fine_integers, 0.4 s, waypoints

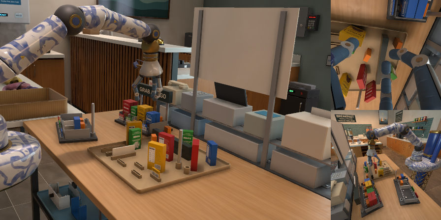R 684 63 192, 11 5 -99, 94 -34 9, 43, tips 0 -58 146, 13 7 147, -13 8 147. Base. Camera -60 -1055 491, 57 78 -25, 81 -58 5
68387,6323,19230,25480,17869,1809,4303,0,-5820,14641,1332,732,14681,-1283,805,14688,0,0,0

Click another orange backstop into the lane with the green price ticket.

74821,3175,9487,27627,13395,2228,4358,0,-5808,14641,1347,736,14682,-1303,815,14724,3,-1,1
